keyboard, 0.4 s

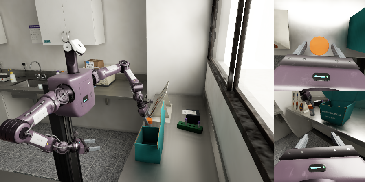R -284 730 1037, 81 29 52, 54 0 -84, 80. L 71 742 1358, 37 92 -10, -28 1 -96, 85. Base. Camera 837, -1 34 94, 100 3 0

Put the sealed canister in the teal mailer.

L> f1 s1 x45
